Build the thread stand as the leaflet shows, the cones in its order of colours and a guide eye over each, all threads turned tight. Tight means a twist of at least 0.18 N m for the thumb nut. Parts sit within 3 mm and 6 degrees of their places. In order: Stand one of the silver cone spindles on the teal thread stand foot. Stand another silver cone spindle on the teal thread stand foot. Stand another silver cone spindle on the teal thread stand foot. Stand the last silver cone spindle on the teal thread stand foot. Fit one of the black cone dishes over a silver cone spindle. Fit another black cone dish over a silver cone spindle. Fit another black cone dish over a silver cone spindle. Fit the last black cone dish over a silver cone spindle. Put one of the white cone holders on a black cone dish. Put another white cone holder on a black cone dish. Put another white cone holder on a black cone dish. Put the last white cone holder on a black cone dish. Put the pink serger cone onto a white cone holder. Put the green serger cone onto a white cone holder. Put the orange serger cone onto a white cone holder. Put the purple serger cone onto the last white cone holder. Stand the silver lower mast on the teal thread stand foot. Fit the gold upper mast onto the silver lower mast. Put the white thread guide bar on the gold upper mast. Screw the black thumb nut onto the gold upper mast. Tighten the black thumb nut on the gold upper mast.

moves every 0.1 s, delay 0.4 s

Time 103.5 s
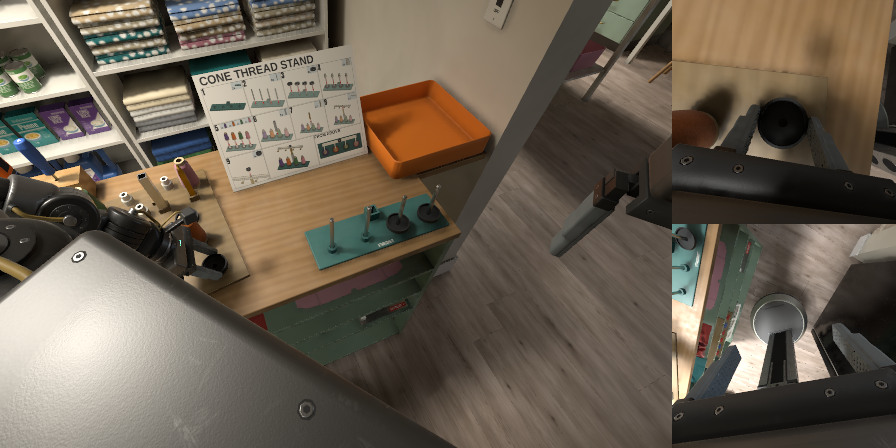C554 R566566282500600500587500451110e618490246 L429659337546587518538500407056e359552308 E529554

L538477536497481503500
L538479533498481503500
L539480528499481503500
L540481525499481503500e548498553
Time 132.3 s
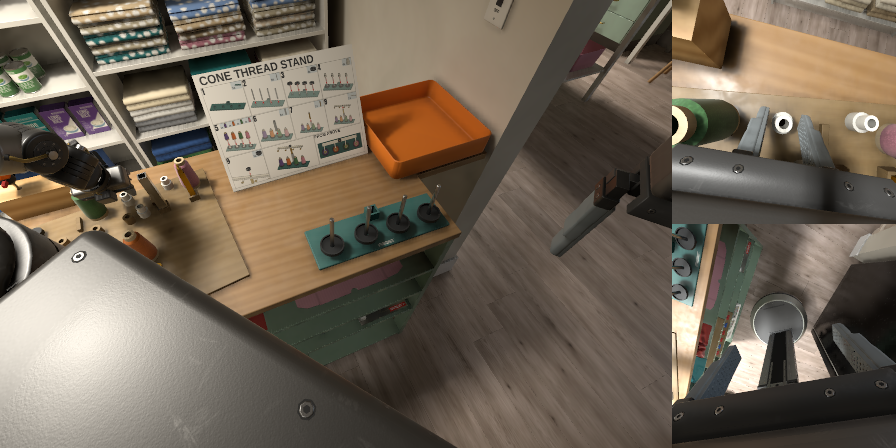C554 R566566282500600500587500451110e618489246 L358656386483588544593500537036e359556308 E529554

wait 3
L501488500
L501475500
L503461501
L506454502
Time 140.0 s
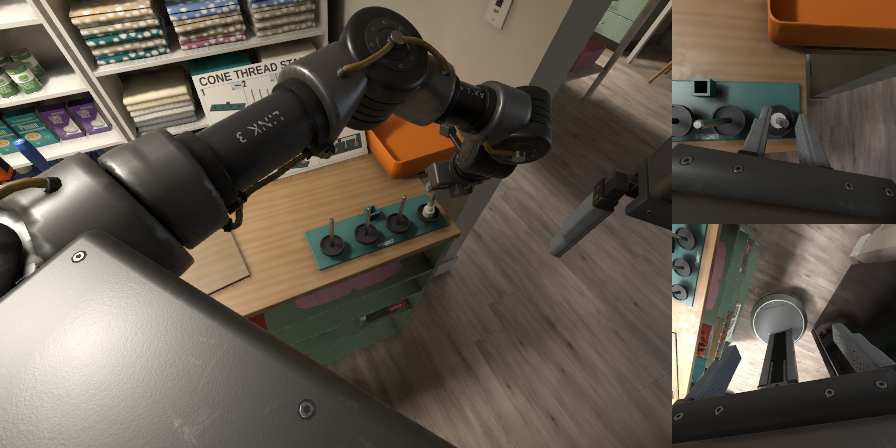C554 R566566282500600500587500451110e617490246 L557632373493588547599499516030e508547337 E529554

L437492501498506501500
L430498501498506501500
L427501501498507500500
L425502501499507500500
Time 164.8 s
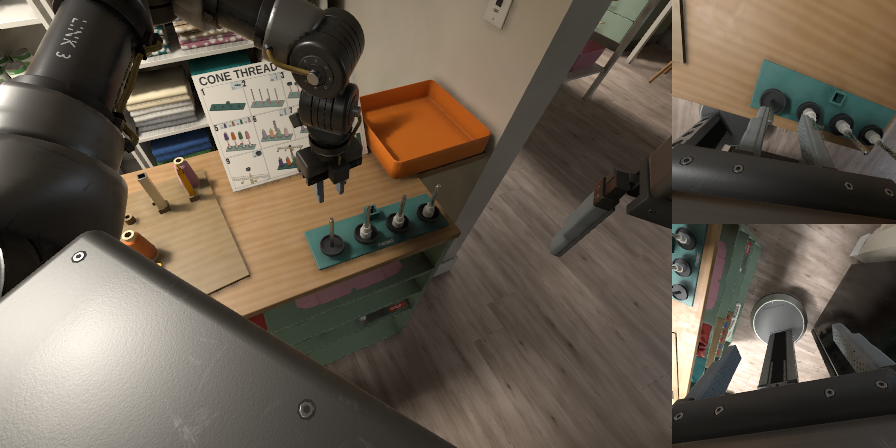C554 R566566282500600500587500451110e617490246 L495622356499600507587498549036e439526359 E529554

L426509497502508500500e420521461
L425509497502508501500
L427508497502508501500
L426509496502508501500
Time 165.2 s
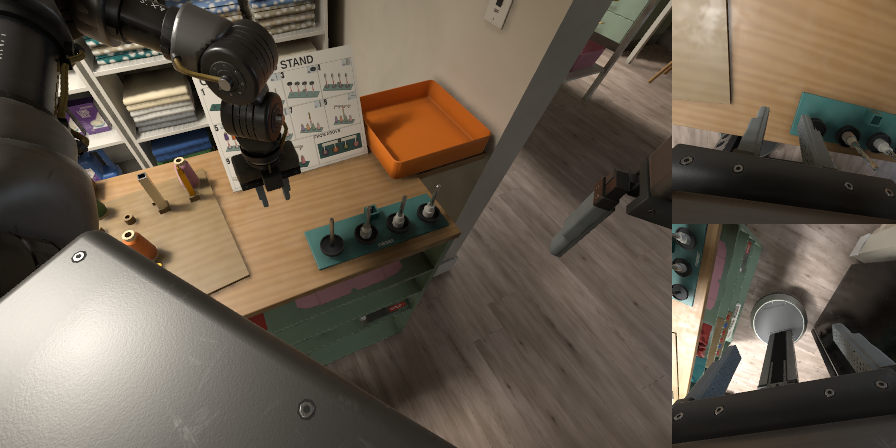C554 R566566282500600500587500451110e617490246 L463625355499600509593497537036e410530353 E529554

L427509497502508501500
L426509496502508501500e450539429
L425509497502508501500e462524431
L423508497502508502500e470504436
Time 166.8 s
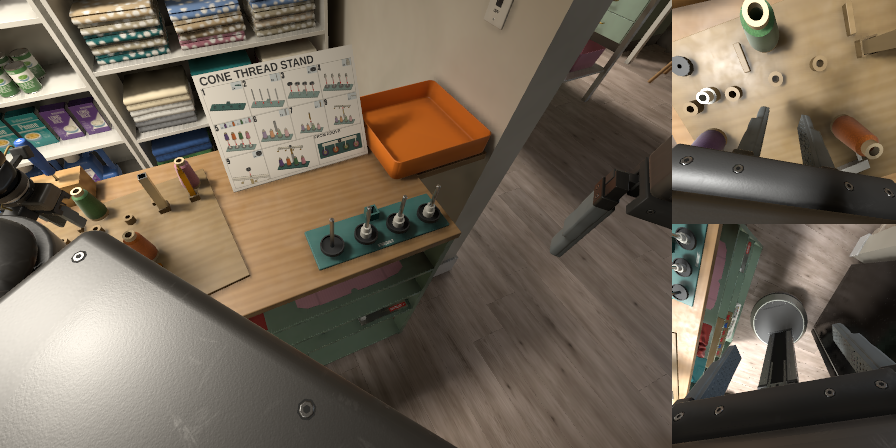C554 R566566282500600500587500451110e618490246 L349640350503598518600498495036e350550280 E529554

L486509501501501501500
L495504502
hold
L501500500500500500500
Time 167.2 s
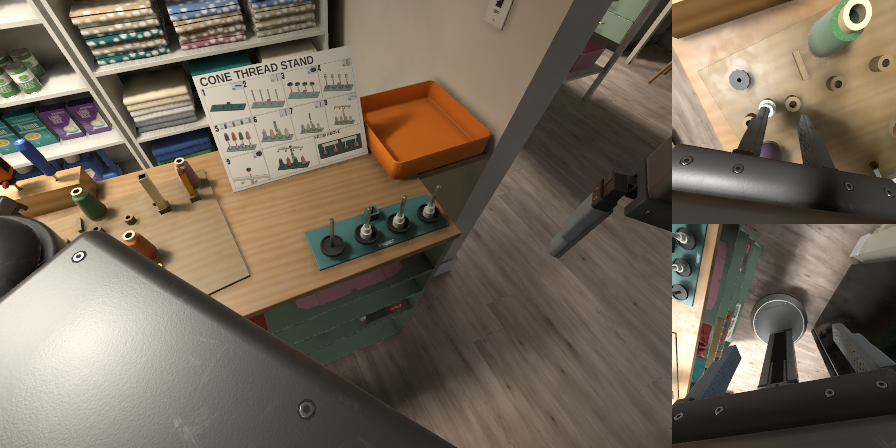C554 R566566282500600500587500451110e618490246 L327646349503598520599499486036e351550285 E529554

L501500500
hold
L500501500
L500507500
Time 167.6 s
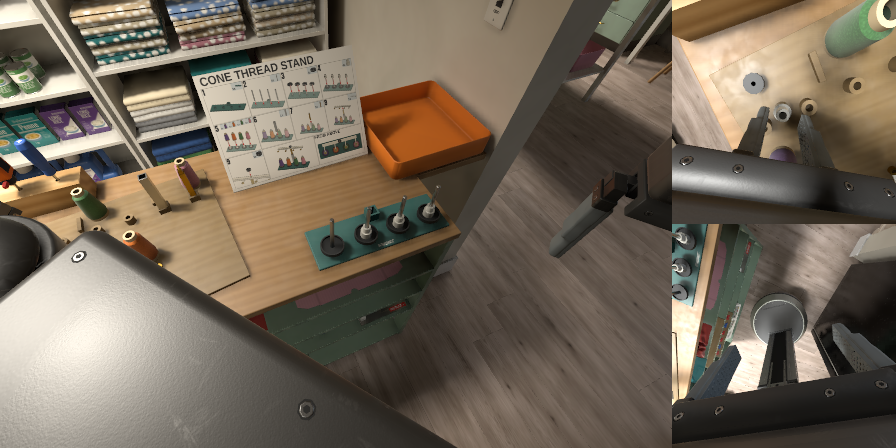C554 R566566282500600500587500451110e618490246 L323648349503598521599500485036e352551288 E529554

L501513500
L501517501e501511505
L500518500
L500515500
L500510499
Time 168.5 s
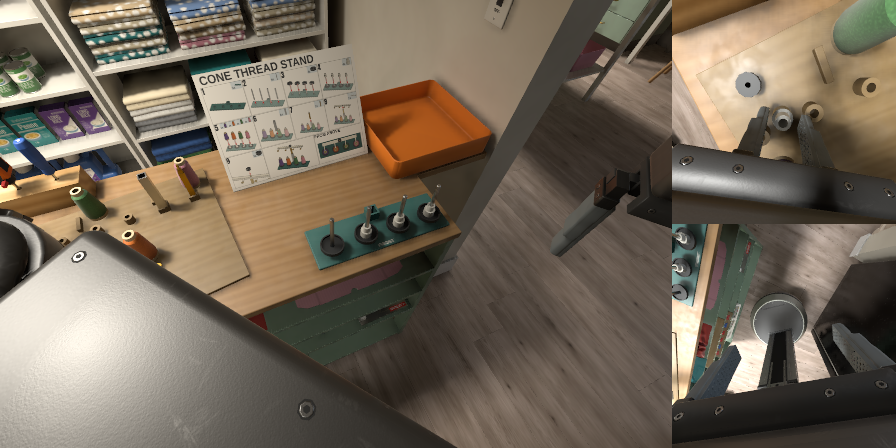C554 R566566282500600500587500451110e618490246 L323656349503598520599500485036e352555290 E529554

hold
hold
hold
hold
hold
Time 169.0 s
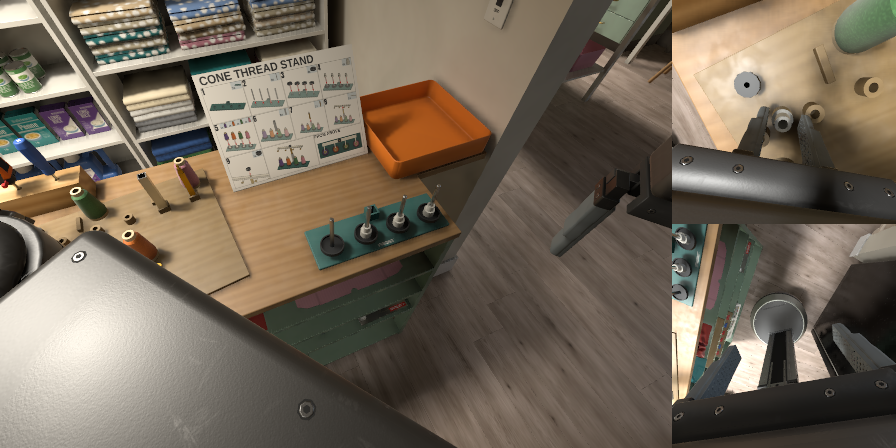C554 R566566282500600500587500451110e617489246 L323656349503598520599500485036e352555291 E529554

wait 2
L502488501
L504476502
L512466504500499500500
L523463508500498500500
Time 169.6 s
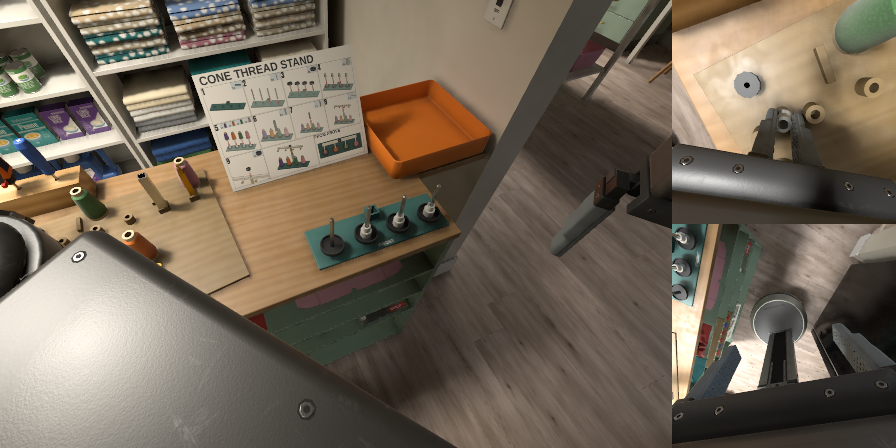C554 R566566282500600500587500451110e618490246 L323656349503598520599500485018e352555291 E529554

L537466515500497500500e497491490
L548472519499496499500e500497497
L558480523499495499500e501501505
L565485523499495500500e502502512
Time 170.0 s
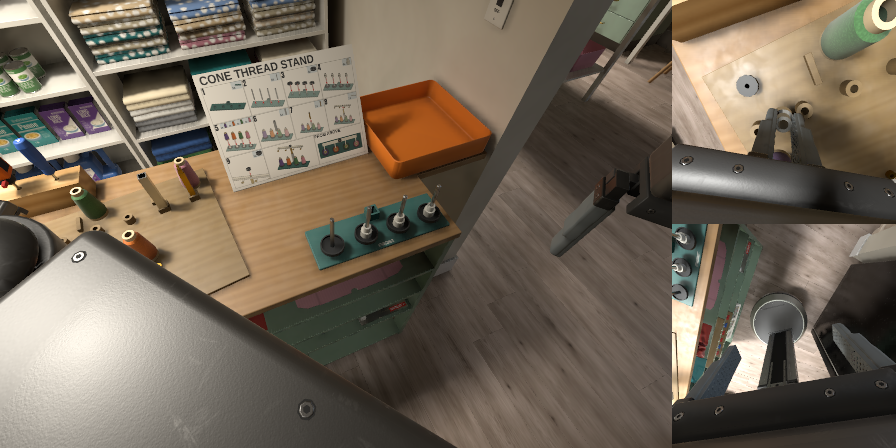C554 R566566282500600500587500451110e618489246 L326647351503598521599500486018e352552288 E529554

L570488522500494500500
L572488520500494500500
L572488517500494499500
L573488515499494499500
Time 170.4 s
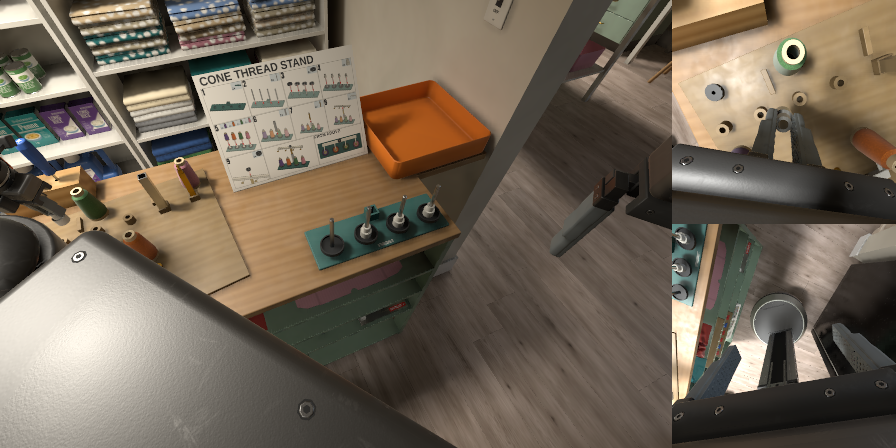C554 R566566282500600500587500451110e618490246 L344637358502598520600500492018e351549286 E529554

L573489513499494499500
L573489510499494500500
L573489507500494500500
L571488504500494500500
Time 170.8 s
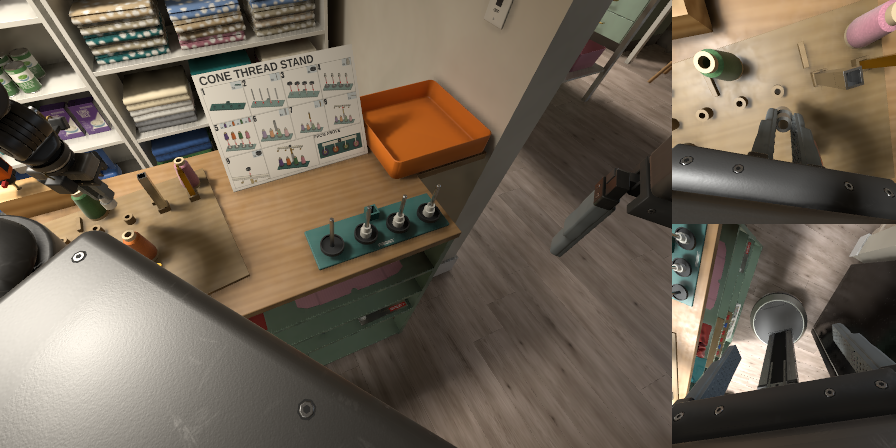C554 R566566282500600500587500451110e617489246 L372632365500598521600500500018e353550294 E529554

L557491501500495500500
L543493499500496500500
L533495498500497499500
Re501500500 L531495498499497499500e518493523
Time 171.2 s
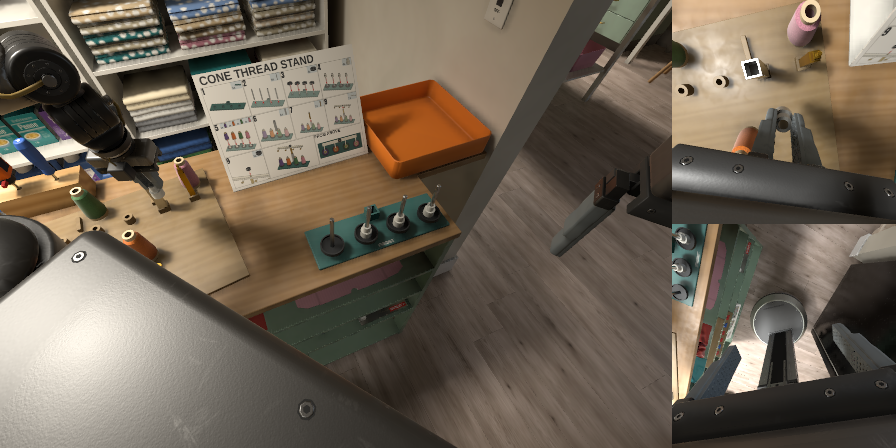C554 R566566282500600500587500451110e618489246 L396628369498598520600500507018e360550310 E529554

L537494498499496499500e524488528
Re499500501 L552491497500495500500e537477540
L566489493500495501500e553466549
L572488490500494501500e566456550
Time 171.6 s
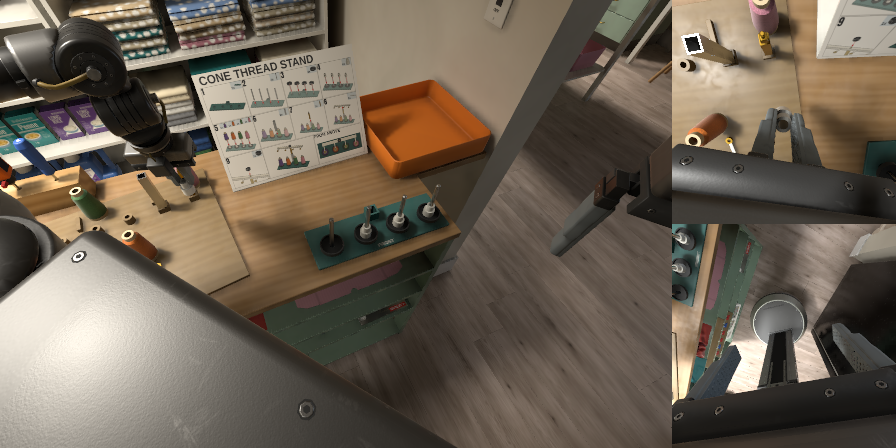C554 R566566282500600500587500451110e617489246 L415625369497598520599500513018e367550323 E529554

L573487487500494500500e572454544
L571488483500494499500e578457536
L570488480499494499500e582464529
L569489479499493500500e583471522
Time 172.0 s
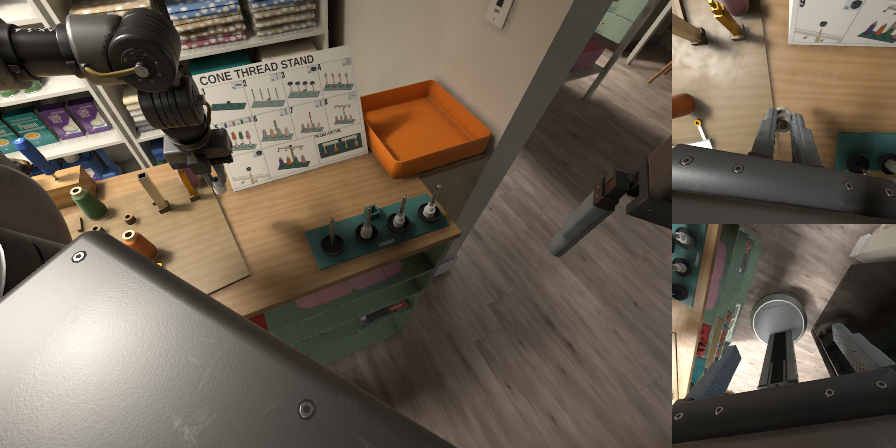C554 R566566282500600500587500451110e618490246 L437622367496598520598500519018e381542337 E529554

L569491477499494500500e583479515
L568494476500494500500e583481508
L560500476500495499500e577483500
L548510480500496499500e564493498
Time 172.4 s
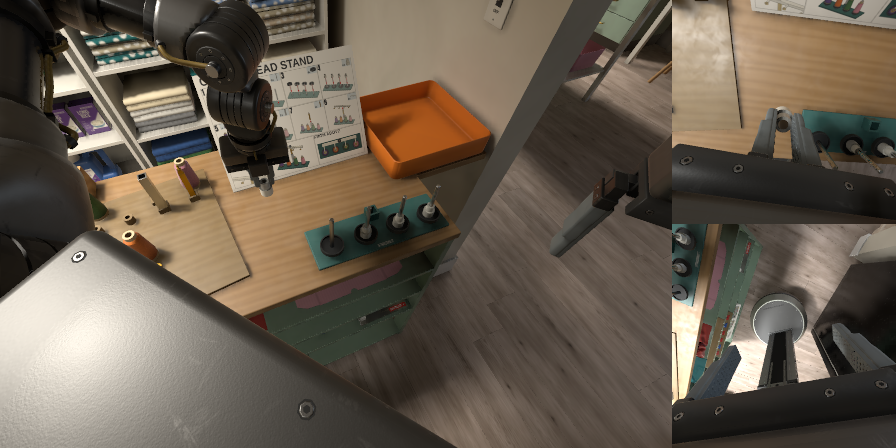C554 R566566282500600500587500451110e618490246 L464618361494598520596500527018e411526353 E529554

L533517485500497499500
L517520492
L507517497
L501510500
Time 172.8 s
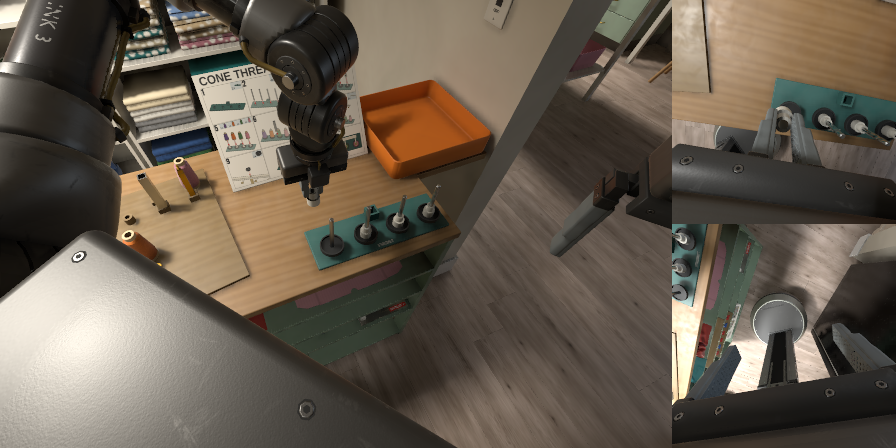C554 R566566282500600500587500451110e617490246 L486616353493598519594500534018e442518356 E529554

hold
hold
hold
hold
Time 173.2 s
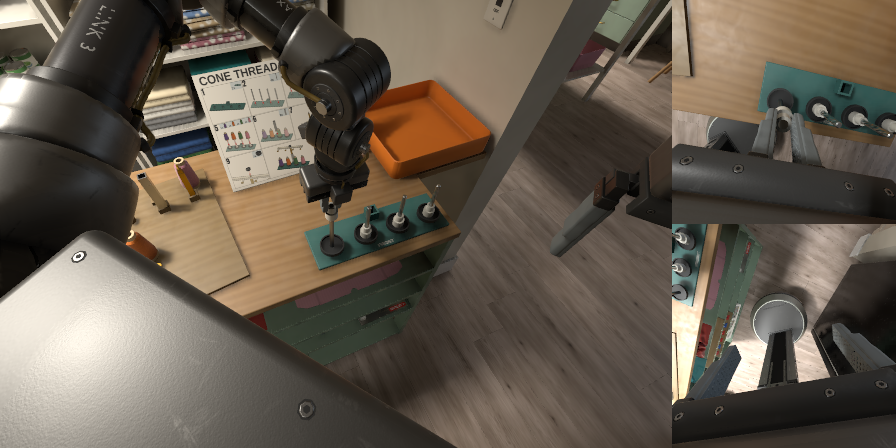C554 R566566282500600500587500451110e617490246 L496623349493598519593500537018e455521357 E529554

L500503501
L499508501
L499517500
L500526499
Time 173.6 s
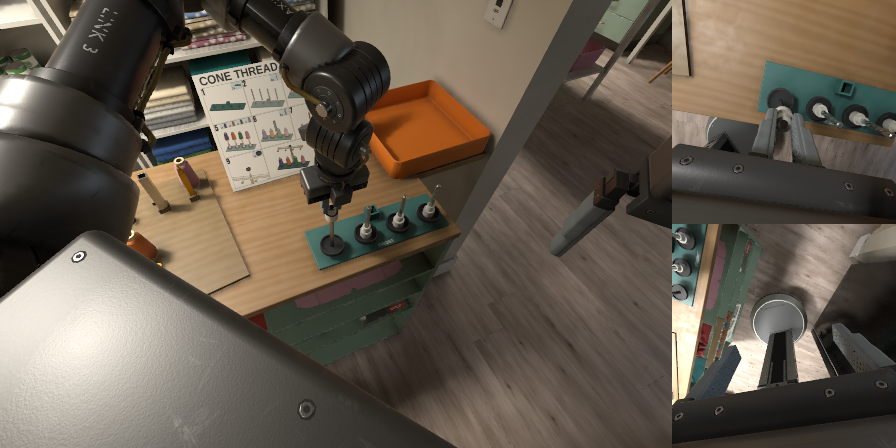C554 R566566282500600500587500451110e617490246 L496623349493598519593500536018e455522357 E529554

L500537499
L500544500
L500545500e510535504
L500542500
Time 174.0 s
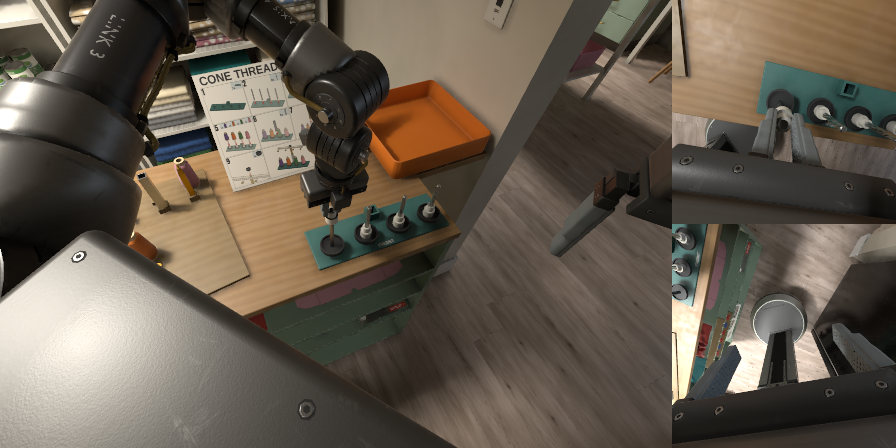C554 R566566282500600500587500451110e618490246 L496626349493598519593500536018e456524358 E529554

L500532500
L500521499e499524502
L500510499
L499504500
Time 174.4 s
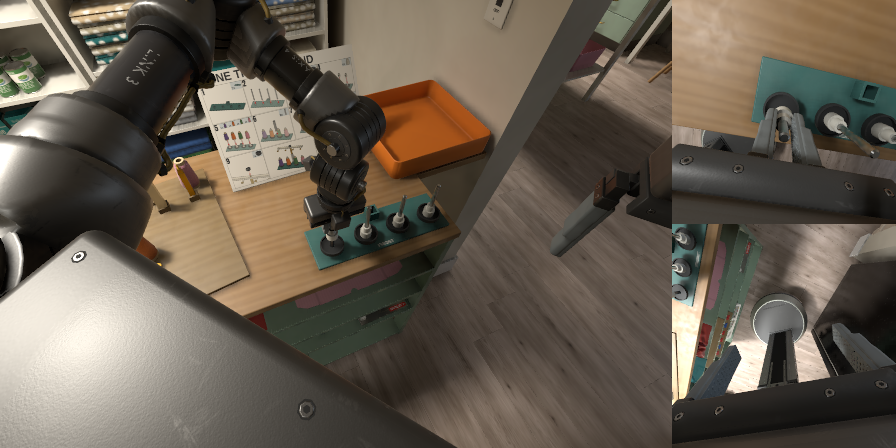C554 R566566282500600500587500451110e618489246 L496644349492598519593500537018e459537360 E529554

hold
hold
hold
hold
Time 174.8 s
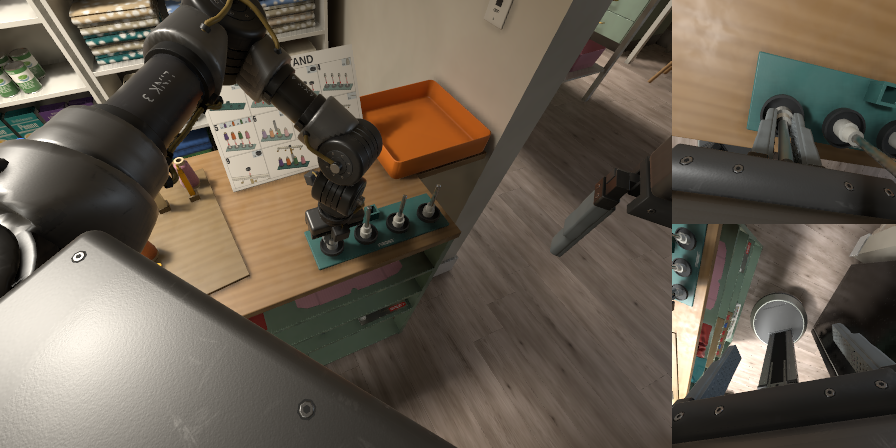C554 R566566282500600500587500451110e617490246 L496651349493598519593500536018e460546360 E529554

hold
L500500500500500501513
hold
hold
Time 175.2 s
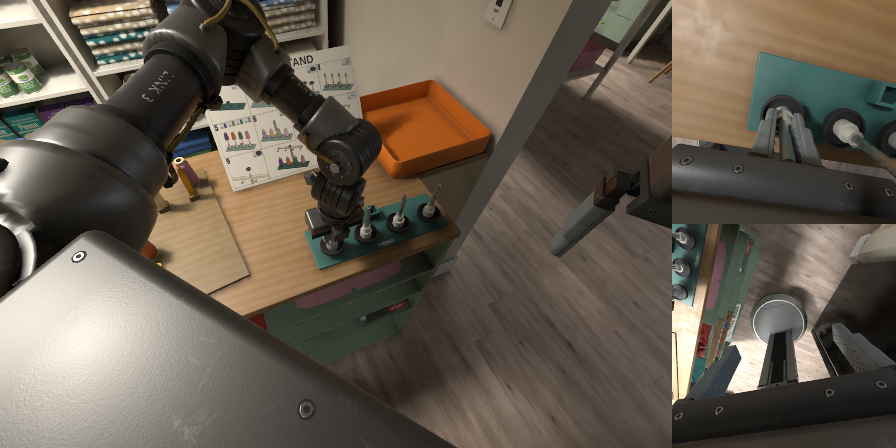C554 R566566282500600500587500451110e617490246 L495651349493598519593500536018e460546361 E529554

hold
L499495501
L498486503
L494478512
L487475524501500500500
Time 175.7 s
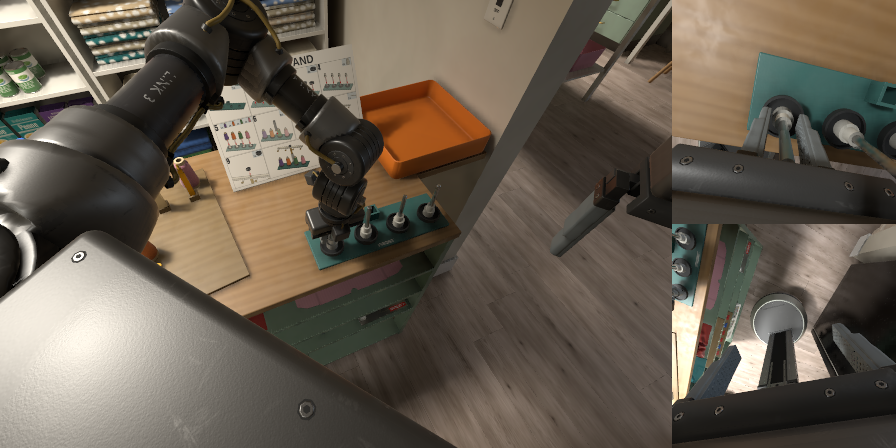C554 R566566282500600500587500451110e617490246 L496651349492598519593500536031e461546360 E529554

L479476537501500500523
L472478545502500500500
L467481548502500501500
L463483548502500501500e451496498
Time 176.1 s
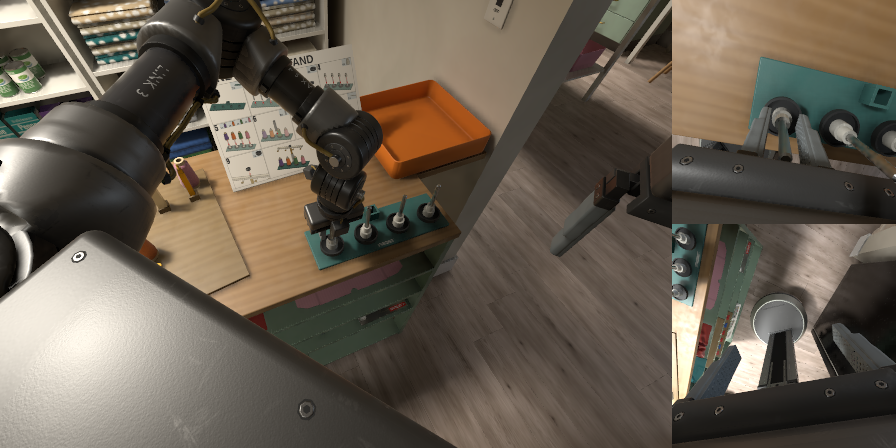C554 R566566282500600500587500451110e617490246 L495647351492598519593500536031e458542361 E529554

L461485546502500501500e452498496
L458486544502500501500e455498494
L456487541502500501500e459495492
L454487538503500501500e459495490
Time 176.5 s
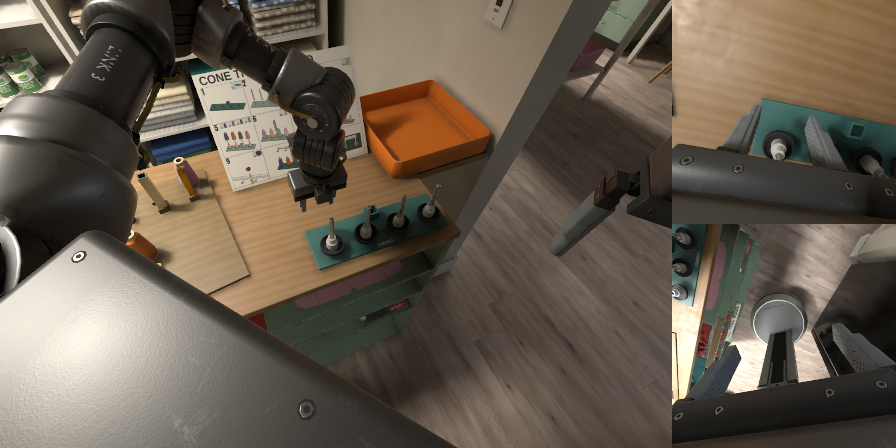C554 R566566282500600500587500451110e618490246 L485639366492597521593500536054e443536361 E529554

L450489535
L448489532503500501500e456506487
L445490528
L443490524502499501500
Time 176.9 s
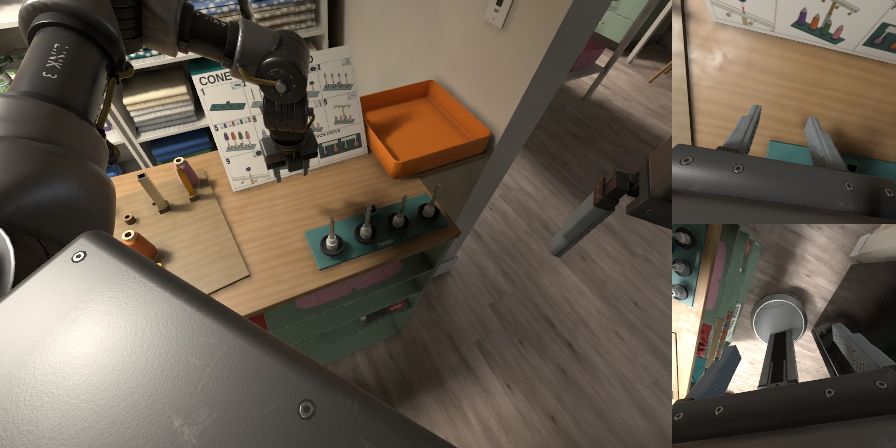C554 R566566282500600500587500451110e618490246 L469633383491597523593500536054e425535359 E529554

L442492520503500501500
L441493516503500501500
L440496511
L440497508502500501500
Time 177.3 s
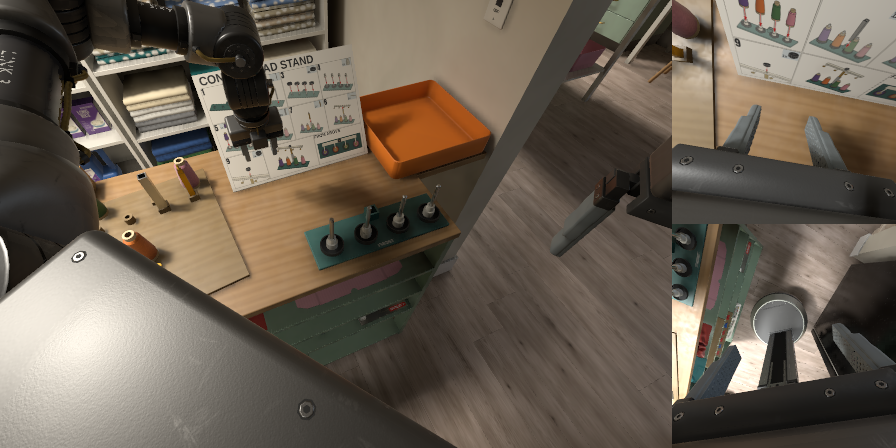C554 R566566282500600500587500451110e617490246 L450629396490596526593500536054e408536354 E529554

L440501505502500501500
L441504502502500501500
L446510499502499501500
L455515497502499501500
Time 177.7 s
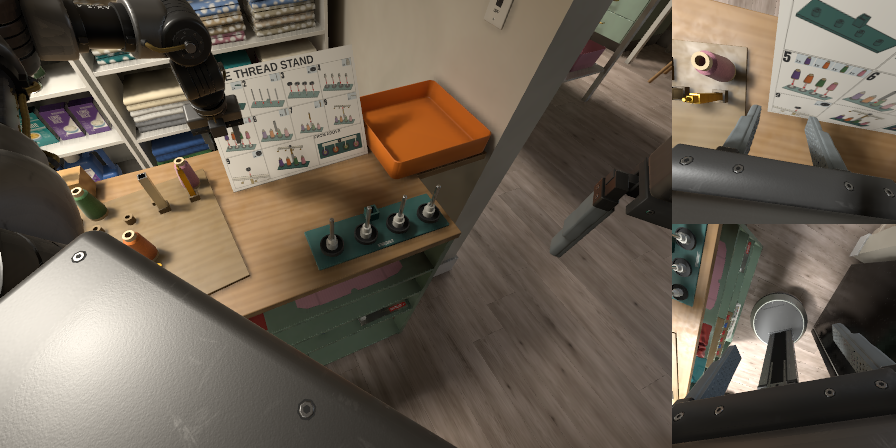C554 R566566282500600500587500451110e618490246 L427626403489595528593500536054e392538346 E529554

L468518497e483516485
L482518498
L492514499
hold
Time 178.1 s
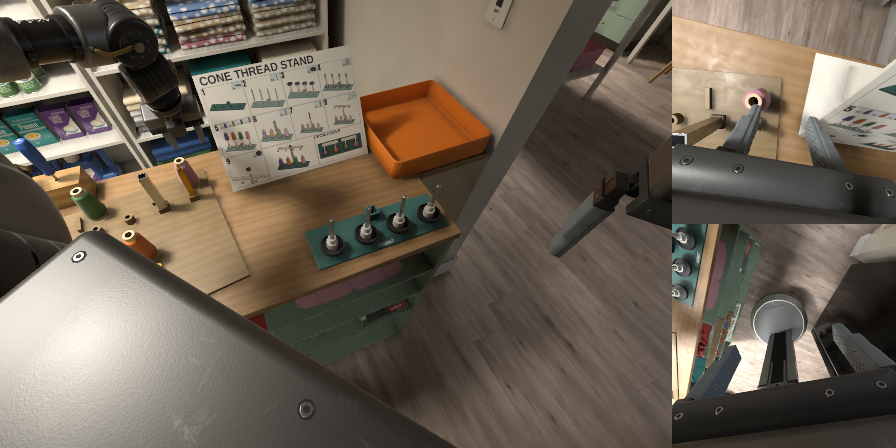C554 R566566282500600500587500451110e618490246 L405628404488594531593500536054e379543336 E529554

L500502500
hold
hold
L500507499
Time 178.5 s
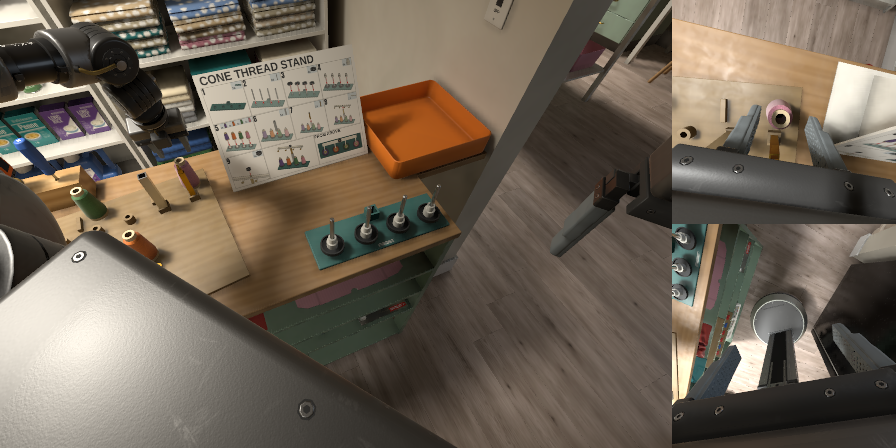C554 R566566282500600500587500451110e618490246 L396634403488594531593500537054e375547332 E529554

L500515499
L500521499
L501521500
L501516500
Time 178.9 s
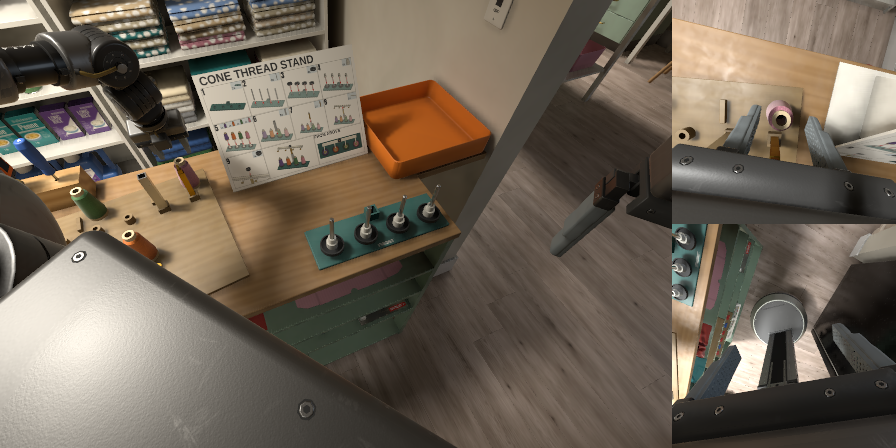C554 R566566282500600500587500451110e618490246 L395635403487594532593500537054e375547332 E529554

L500511500
L499506499
L500502500
hold
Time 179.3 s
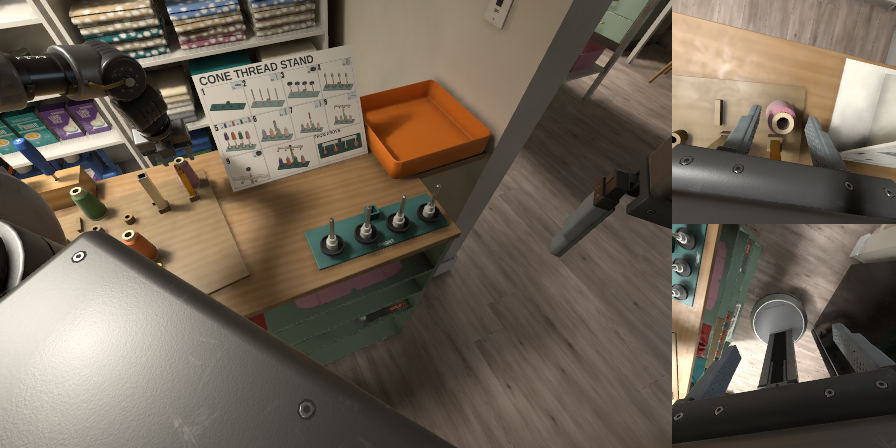C554 R566566282500600500587500451110e618490246 L395642403487594531593500537054e377549334 E529554

L500499500501500500460
L500500499500500500460
L500500499500500500460
L500500500500500500460
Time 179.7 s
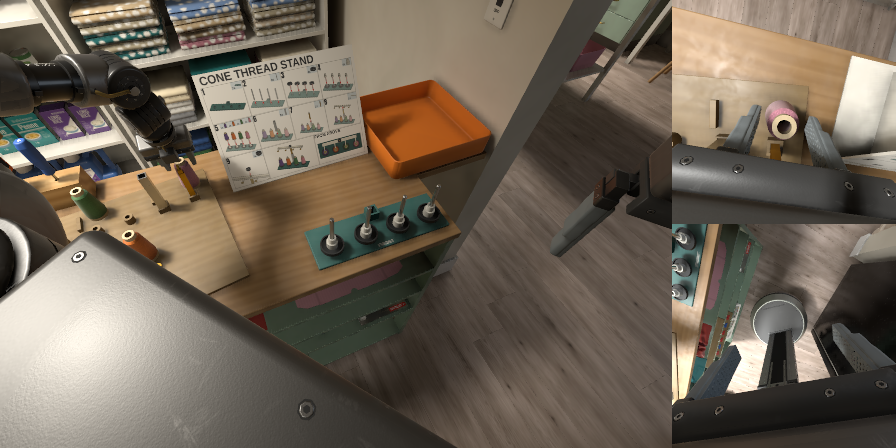C554 R566566282500600500587500451110e618490246 L395645403487594532593500537054e377550334 E529554

hold
hold
hold
hold
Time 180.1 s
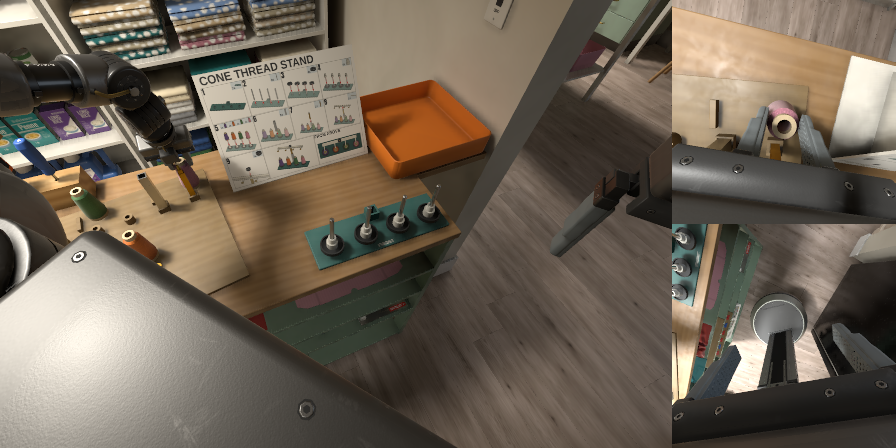C554 R566566282500600500587500451110e618490246 L395645403487594532593500537036e377550334 E529554

L501488500
L502475500
L505459500
L509451500500501500500
L516448500
L522451501
L528459501499501501500
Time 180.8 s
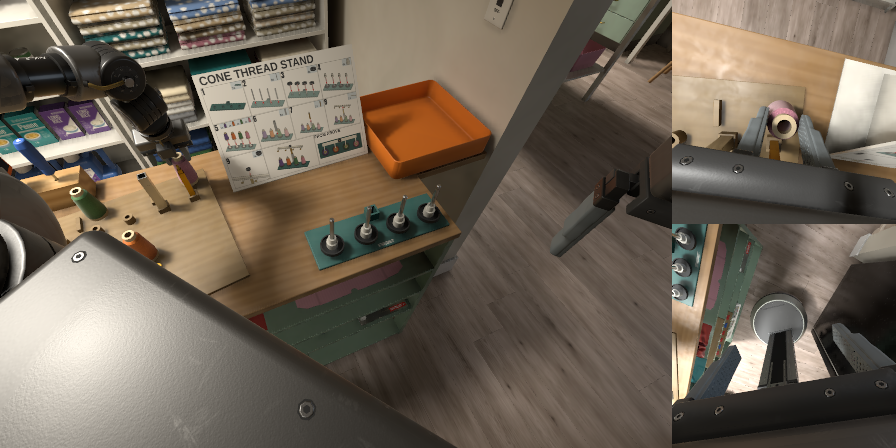C554 R566566282500600500587500451110e618490246 L396641403487594532593500537036e376549333 E529554

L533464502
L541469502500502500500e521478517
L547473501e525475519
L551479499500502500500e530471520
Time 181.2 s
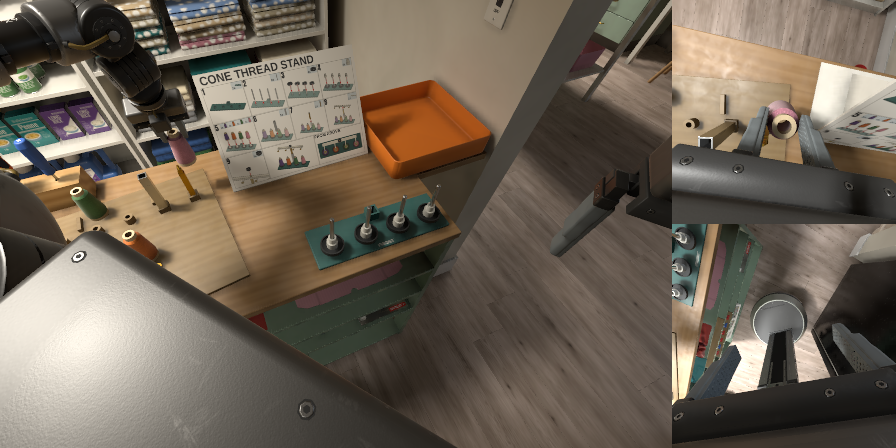C554 R566566282500600500587500451110e618490246 L402620403488594533593499536036e375545332 E529554

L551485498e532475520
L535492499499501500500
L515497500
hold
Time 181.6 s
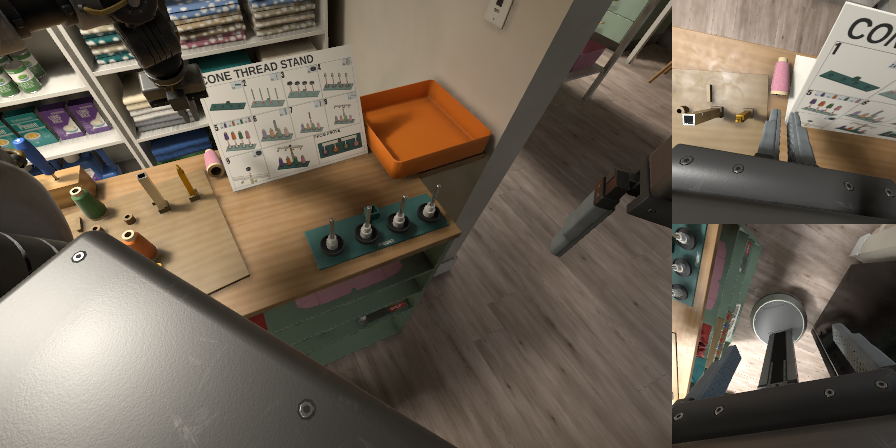C554 R566566282500600500587500451110e618490246 L418609404488594533594500534003e383538338 E529554

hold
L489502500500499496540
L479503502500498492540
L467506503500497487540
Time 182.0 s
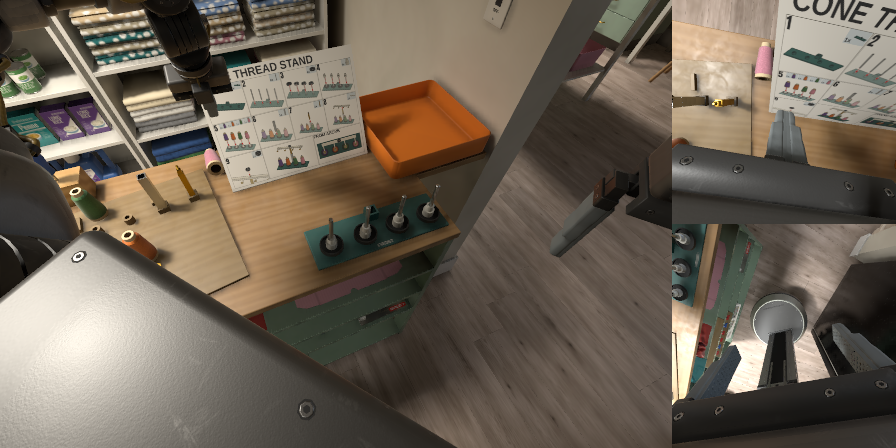C554 R566566282500600500587500451110e617490246 L429606403488594532594500533000e391531344 E529554

L460508505501497484540
L456511506500497482539
L458514508500497482500
L461519510499497483500
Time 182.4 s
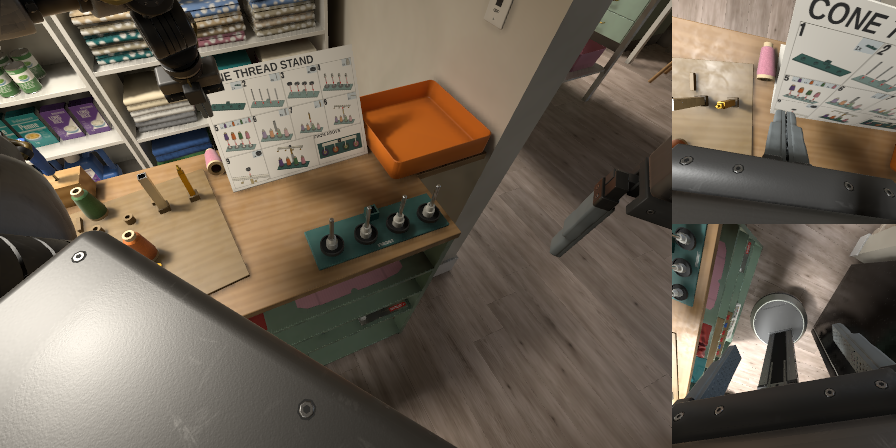C554 R566566282500600500587500451110e617490246 L424607404494595532594494535008e387533341 E529554

L466523513499497485500
L472528516498498486500
L477534519498498488500
L485539521498499491500
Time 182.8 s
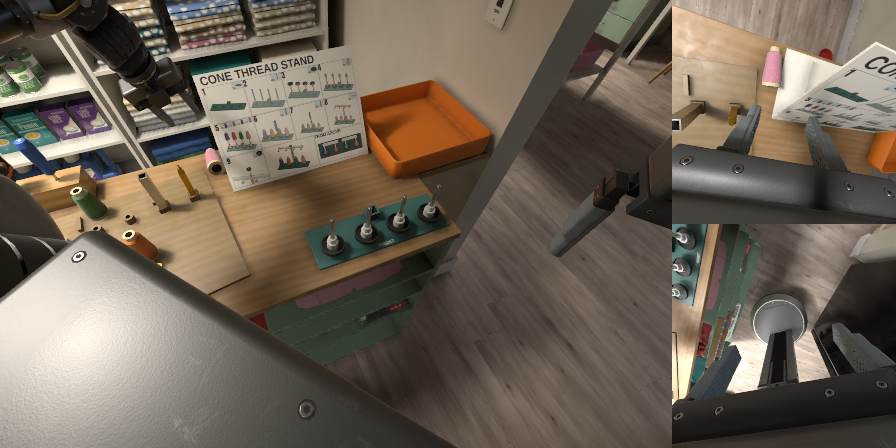C554 R566566282500600500587500451110e618490246 L408612406515594532588473538054e374542331 E529554

L491541521499499493500
L498544520499499494500
L503544519499499496500
L509543517499499497500
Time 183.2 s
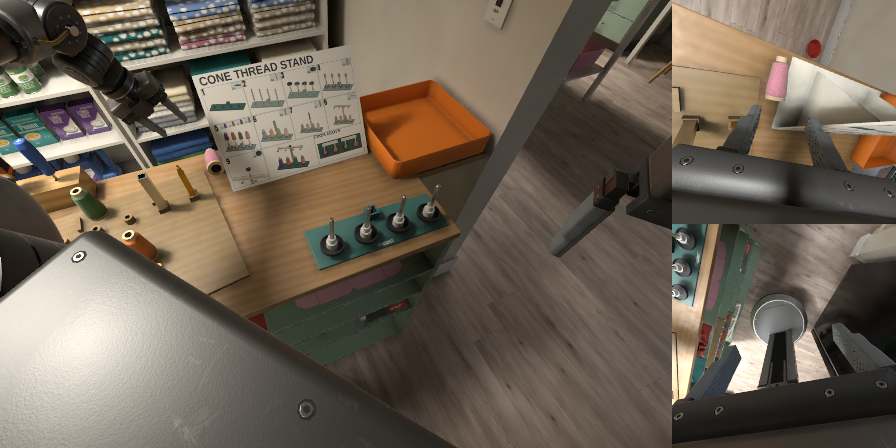C554 R566566282500600500587500451110e618490246 L397623413531590530581459542054e373546330 E529554

L513539514
L512532510
L510522507
L506511503
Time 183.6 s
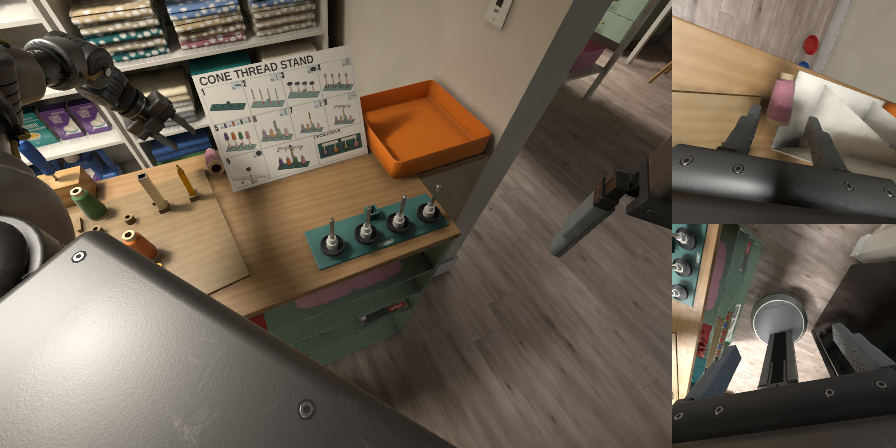C554 R566566282500600500587500451110e618490246 L396639420537589528578454543054e383552340 E529554

hold
hold
hold
hold
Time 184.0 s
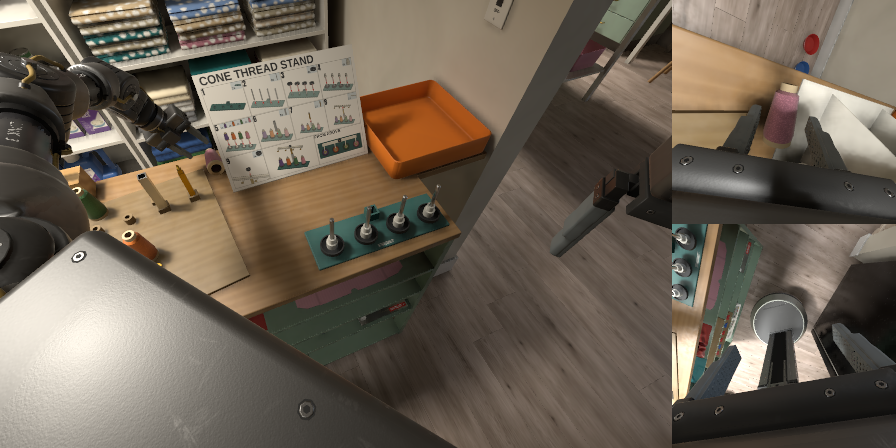C554 R566566282500600500587500451110e618490246 L400650424538588528577453544054e392561345 E529554

L503505503499500503500
L507511505497501505500
L510516506496501507500
L509517505496501508500
L507517505496501508500
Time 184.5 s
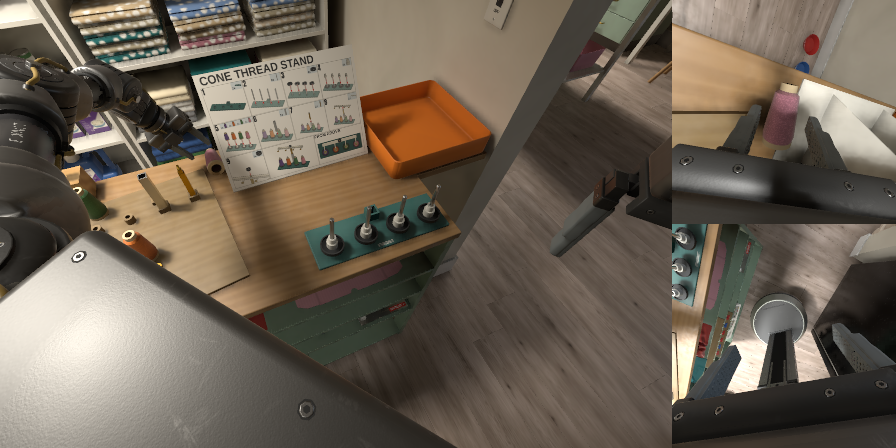C554 R566566282500600500587500451110e618490246 L400651424538588528577453544054e393562346 E529554

L505516504496501508500
L504513503497500506500
L503509502498500504500
hold
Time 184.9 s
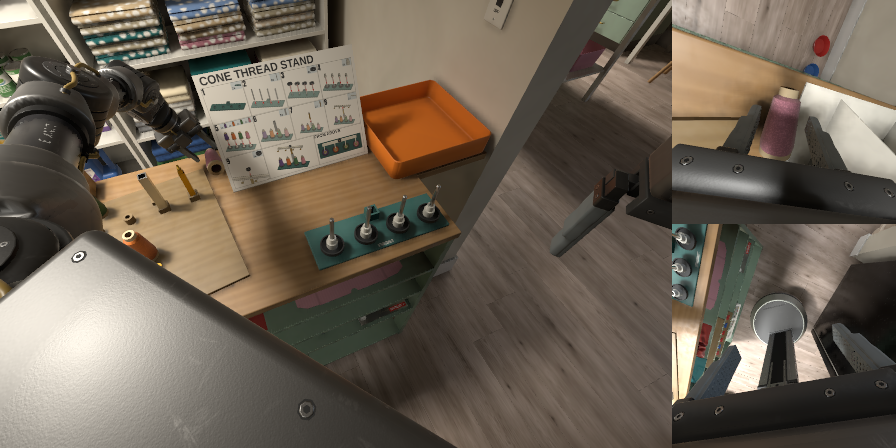C554 R566566282500600500587500451110e617490246 L403656426531592524581461545054e401566350 E529554

L501502500500500501500
L500500500
L500500500500500500460
L499499500500500500460
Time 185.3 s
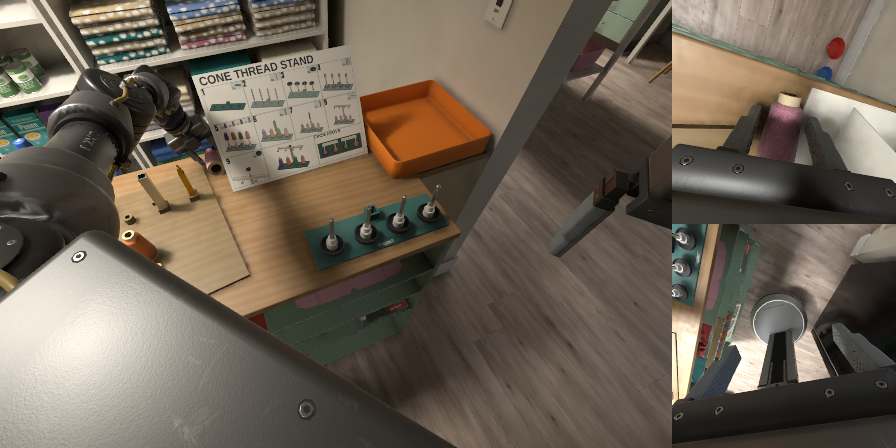C554 R566566282500600500587500451110e617490246 L405661427524595520584470546054e412572353 E529554

L500500500500500500460
L500500500500500500460
L500500500500500500490
L500500500500500500490
